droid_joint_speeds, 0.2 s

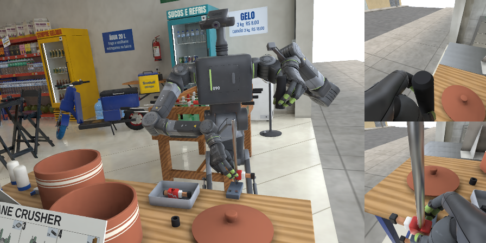R joints 45 28 -74 102 10 -59 107, 488 13 67, 16 56 -81, 97 -26 1, 23, tips 15 26 124, 24 64 126, 6 64 125, -10 43 56, -22 42 51. L joints 60 41 -34 113 46 -89 83, 540 178 355, 26 -52 -81, -90 -44 0, 22, tips 16 -27 124, 25 -62 126, 7 -66 125, -10 -43 56, -22 -42 51. Torso joints 351. Base. Camera 1494 -30 556, -96 -14 -25, -12 99 -10

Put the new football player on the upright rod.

[0.00, 0.00, 0.00, 0.00, 0.00, 0.00, 0.00, 0.73, 0.000, -0.008, 0.001, 0.001, 0.013, 0.001, 0.000, 0.008, 0.001, 0.000, 0.000, 0.000, 0.000, 0.000, 0.000, 0.00, 0.00, 0.00, 0.00, 0.00, 0.00, 0.00, 0.92, 0.000, 0.000, 0.000, 0.000, 0.000, 0.000, 0.000, 0.000, 0.000, 0.000, 0.000, 0.000, 0.000, 0.000, 0.000, 0.000, 0.000, 0.000, 0.00]
